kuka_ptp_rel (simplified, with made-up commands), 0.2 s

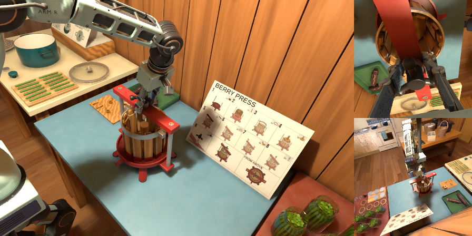R joints 29 23 12 94 14 71 67, 497 -79 277, -1 32 -95, -100 0 1, 40. Torso joints 330. Base. Camera 79 -570 787, 58 48 -66, 68 -73 7

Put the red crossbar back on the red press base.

PTP_REL {A1 0.00, A2 -0.45, A3 0.03, A4 0.60, A5 0.11, A6 -0.21, A7 -0.04}
GRIP(20.1)
